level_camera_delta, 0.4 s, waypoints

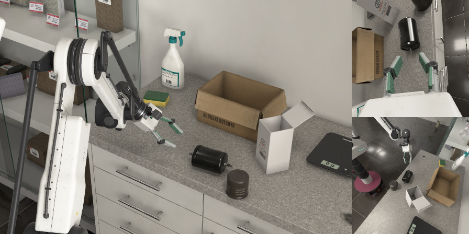R 0 1126 1611, 71 70 5, -41 47 -78, 44. Camera 1247, 0 54 84, 100 0 0

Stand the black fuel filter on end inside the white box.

R539555516500499500497
